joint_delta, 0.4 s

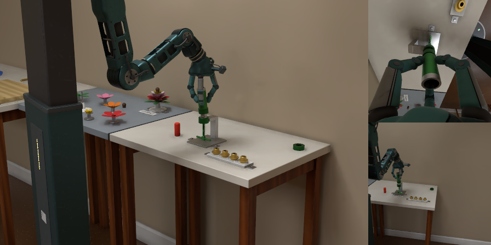R joints -7 3 116 -12 -80 -165, 448 24 166, 2 -1 -100, -99 17 -3, 26, tips 0 -21 152, 18 11 152, -19 11 152. Torso joints 801. Base. Camera -654 -1651 663, 50 82 -28, 85 -52 -1

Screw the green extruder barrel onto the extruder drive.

R499496491499512504485t500510496i488493494m512493495 B500500500
